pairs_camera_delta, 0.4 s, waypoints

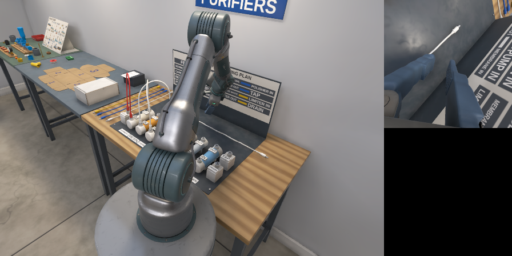R 93 -116 1233, -20 43 88, 18 -87 46, 30. Base. Camera 727, 4 -82 -57

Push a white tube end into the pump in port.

position x=-73 y=-17 z=+51 rotation rx=+2.0 ry=-9.4 rz=+32.0 | base forward=+1 left=-1 turn_left=+0.0
